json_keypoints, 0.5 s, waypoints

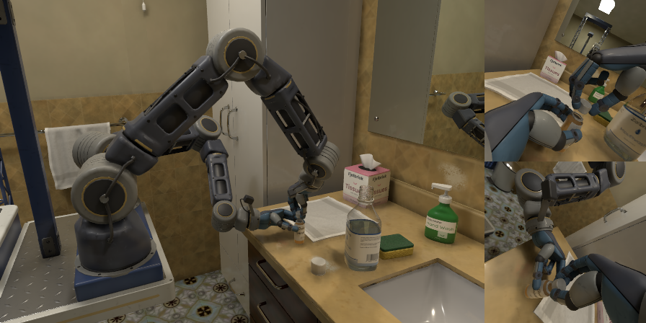R 691 -70 95, 13 2 -99, 0 100 2, 14, tips 13 25 104, 20 52 105, 5 52 105, -8 37 47. L 689 -65 51, 52 -83 -21, -85 -53 0, 22, tips 13 -21 104, 20 -56 106, 5 -56 105, -9 -36 47. Camera 208 -820 519, 37 88 -29, 92 -39 -3
{"right": {"points": [675.9, -72.2, 213.6, 690.9, -87.0, 94.3, 690.9, -53.1, 94.9], "thumb": [12.5, 25.3, 104.1], "index": [19.7, 51.7, 104.9], "middle": [4.7, 51.9, 104.7], "ring": [-8.3, 36.6, 46.8]}, "left": {"points": [627.0, 34.7, 76.4, 671.7, -75.9, 51.5, 707.3, -53.5, 51.3], "thumb": [13.2, -21.4, 104.3], "index": [19.9, -56.0, 105.6], "middle": [5.4, -56.2, 105.1], "ring": [-8.7, -36.1, 47.0]}}

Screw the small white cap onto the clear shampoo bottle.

{"right": {"points": [692.0, -70.0, 211.1, 691.2, -80.0, 91.1, 691.3, -60.0, 91.1], "thumb": [14.7, 41.8, 98.0], "index": [18.1, 43.4, 102.1], "middle": [4.4, 43.7, 100.9], "ring": [-8.3, 35.2, 47.2]}, "left": {"points": [626.9, 34.6, 75.0, 677.7, -72.0, 49.4, 700.7, -57.5, 49.4], "thumb": [14.3, -51.4, 92.3], "index": [18.4, -41.0, 99.6], "middle": [4.7, -40.8, 99.0], "ring": [-8.7, -36.1, 46.9]}}
